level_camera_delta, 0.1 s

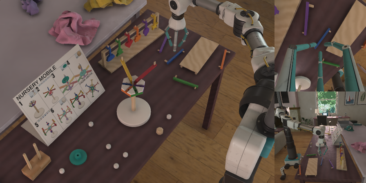R 186 1480 1434, 0 100 -1, 79 -1 -61, 33, tips 0 -23 200, 20 11 199, -20 12 199. Base. Camera 1574, -1 79 61, 100 1 0

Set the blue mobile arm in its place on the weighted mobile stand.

R506532507501510500501t500500500i500501500m500500500 B500500500
